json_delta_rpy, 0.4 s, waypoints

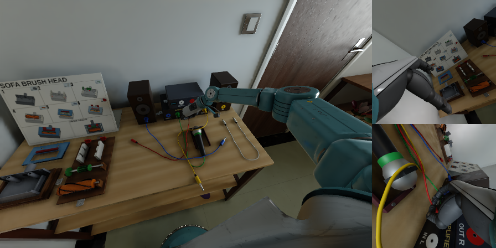R 632 -243 31, 43 -5 -90, 13 99 0, 0, tips 20 38 105, 21 52 107, 6 44 65. L 416 379 419, 0 0 -100, -100 0 0, 96, tips 15 12 123, 21 -106 124, 4 -106 125. Base. Head -23 47. Camera 160 -31 531, 63 -27 -73, -39 -92 0

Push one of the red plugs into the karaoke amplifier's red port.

{"right": {"position": {"x": 15.6, "y": -4.1, "z": 3.3}, "rotation": {"roll": -0.3, "pitch": -0.5, "yaw": -0.3}, "thumb": {"thumb_x": 0.0, "thumb_y": 15.0, "thumb_z": -8.0}, "index": {"index_x": 1.0, "index_y": -14.0, "index_z": -9.0}, "middle": {"middle_x": 0.0, "middle_y": 1.0, "middle_z": -2.0}}, "left": {"position": {"x": 1.9, "y": 0.1, "z": -0.8}, "rotation": {"roll": 0.0, "pitch": 0.3, "yaw": 0.0}}, "base": {"forward": 0.0, "left": -0.3, "turn_left": 0.0}, "head": {"pan": 0.2, "tilt": 0.0}}
